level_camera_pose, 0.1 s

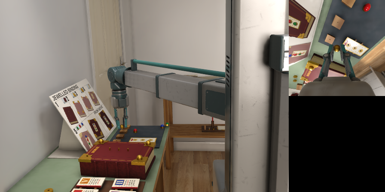R -125 418 1294, 0 100 0, 94 0 35, 18. Camera 510, -1 22 98, 100 5 0
R469604573500600500594500535018

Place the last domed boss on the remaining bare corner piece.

R463602557500600500594500535009
